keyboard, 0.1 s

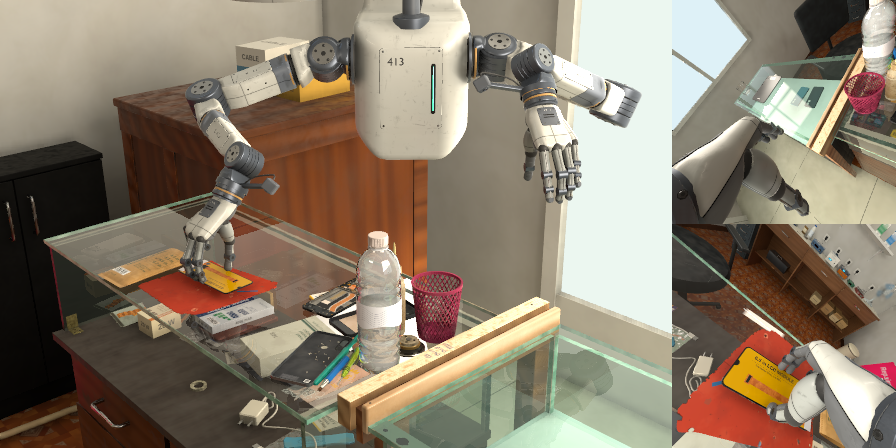R -260 705 1549, 0 100 -1, -72 0 -69, 52, tips 15 13 125, 24 79 126, 6 81 125, -10 41 61, -21 40 55. L 348 524 1477, 0 100 0, -17 0 99, 96, tips 15 12 123, 21 -106 124, 4 -106 125, -13 -107 122, -28 -104 102. Camera 738, -1 37 93, 100 3 0

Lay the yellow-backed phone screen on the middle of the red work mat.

R> a5 f4 s2 x15
